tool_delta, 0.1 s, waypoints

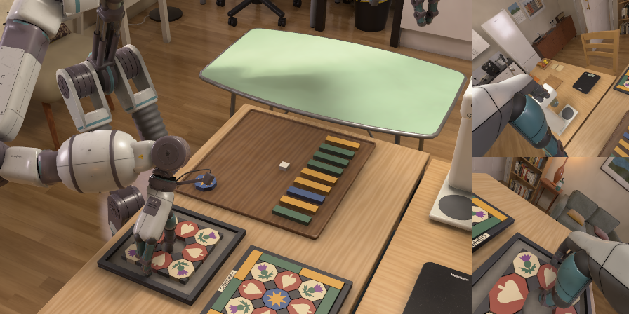R -196 1104 1101, 0 100 0, -48 0 -88, 42, tips 21 15 153, 21 100 155, 9 54 89. L 370 636 1437, 0 100 0, -65 0 76, 119, tips 22 14 152, 30 -130 154, 6 -130 154. Camera 1135, -1 59 80, 100 1 0

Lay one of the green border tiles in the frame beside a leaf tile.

R500500486500500500501t500499500i500500500m499500504 L500501499
